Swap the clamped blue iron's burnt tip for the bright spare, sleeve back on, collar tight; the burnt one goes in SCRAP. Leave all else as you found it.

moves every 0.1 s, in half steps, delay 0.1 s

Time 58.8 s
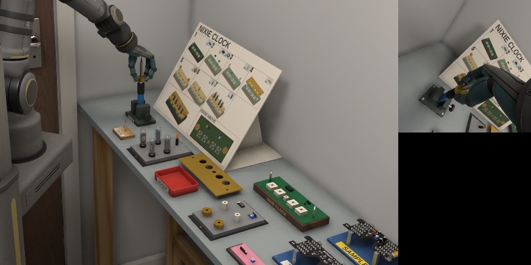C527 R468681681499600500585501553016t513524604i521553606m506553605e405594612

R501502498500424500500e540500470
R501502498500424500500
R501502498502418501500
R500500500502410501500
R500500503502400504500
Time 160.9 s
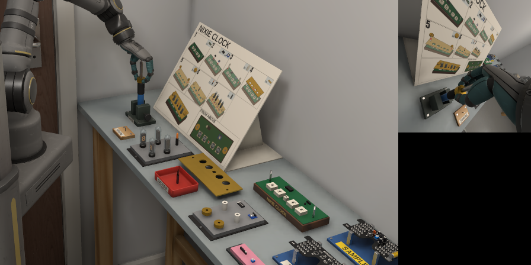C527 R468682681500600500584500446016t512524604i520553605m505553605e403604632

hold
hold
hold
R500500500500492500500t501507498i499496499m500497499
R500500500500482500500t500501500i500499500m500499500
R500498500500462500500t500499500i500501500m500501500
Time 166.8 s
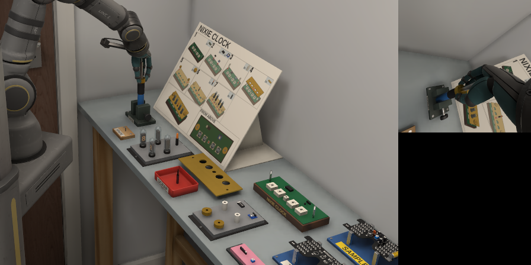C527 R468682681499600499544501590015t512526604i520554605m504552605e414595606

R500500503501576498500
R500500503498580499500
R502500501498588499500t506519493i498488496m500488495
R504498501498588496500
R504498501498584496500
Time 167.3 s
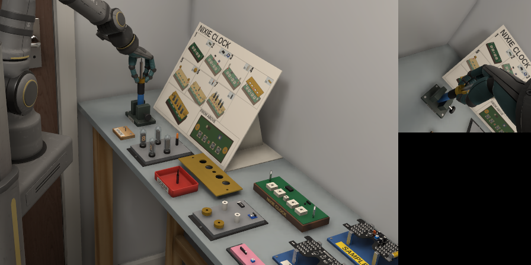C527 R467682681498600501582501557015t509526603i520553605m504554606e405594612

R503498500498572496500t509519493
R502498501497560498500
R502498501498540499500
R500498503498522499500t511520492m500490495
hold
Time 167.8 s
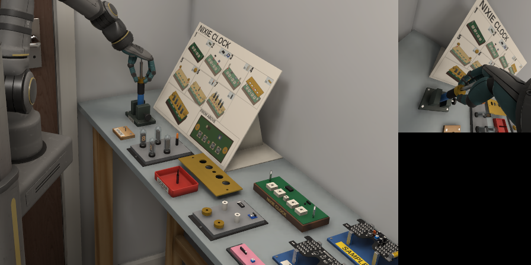C527 R468682681500600500600500504014t508526603i521552605m505551605e403597620

hold
hold
R500498503500516500500t513520493i497488496
R500498503500532500500
R500498503500546500500t514521492
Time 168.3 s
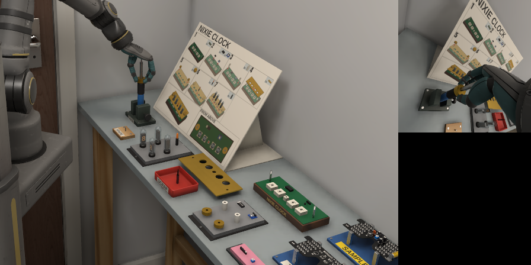C527 R468682680500600500600500497014t508526603i521553605m505551605e402597621

R500498503500550500500
R500498503500552500500
R502498501500548500500t509518494i497489496m500491496
R501500498500534500500t507520493i497489496m500489496
R501500498t506521492m500488495
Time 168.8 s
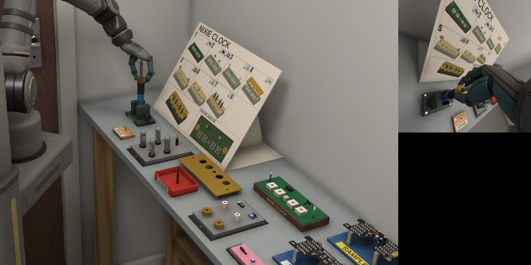C527 R468682681500600501593500463013t518527604i521551605m505553605e402601628

Rt498516494m500487494
R498498496497502500500t496517494i498488496m500485494
hold
hold
R498500496t495518493i497490496
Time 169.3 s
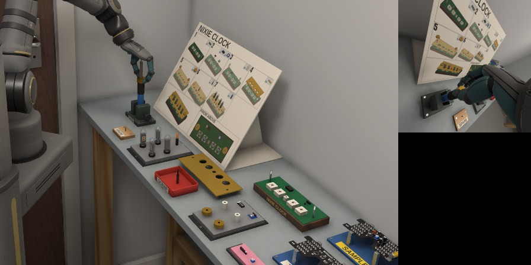C527 R468682681501600500591499458010t521528604i521549605m505553606e402602631

R498498496t497509497i498495498m500492497
R498496496t500501500i500501500m499500500
R498492496t500499500m500501500
R498490496t500499500i500501500m500502500
R500484497t500498499i500501499m500502499
R500478497i500501499m500502499
R500462500t496491500i500508499m500508499
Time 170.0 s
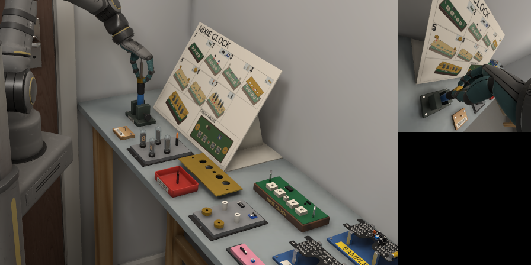C527 R468680681500600500591499458016t521525604i521553605m505555606e402602630

R500440500t494485501i499515500m500512500
R502414501t493481501i499519501m500516500
R500396500t495481501i499519501m500517500
R495388494t497481500i499518500m500518499
R487390483t498482499i499517499m500518500
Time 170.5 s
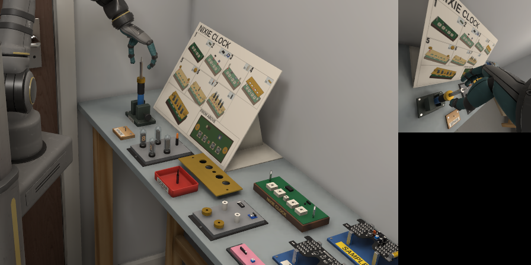C527 R468667681500600500591499458052t515507605i521572606m505572606e402599626

R475400467
R461416452i500506499m500507500
R455434442
R456452445
R466466455
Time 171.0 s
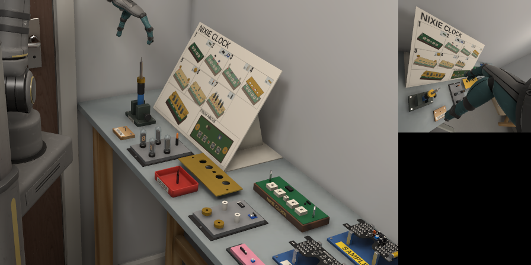C527 R462647674501600500591499459081t513490603i520589604m505589605e401594613

R475478469
R486486482
hold
hold
hold
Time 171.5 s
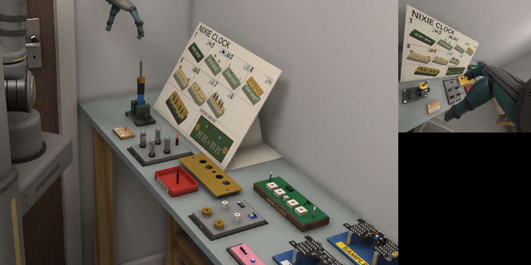C527 R457642667500600500591499459081t513490603i520589604m505590605e401592604

hold
hold
hold
hold
hold
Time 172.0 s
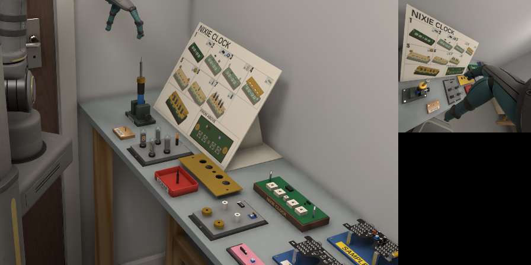C527 R456642667500600500591499459081t513490603i520589604m505590605e401592604

hold
hold
hold
hold
hold
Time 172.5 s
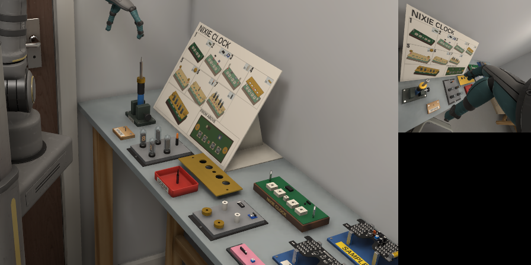C527 R456642667500600500591499459081t513490603i520589604m505590605e401592604

done
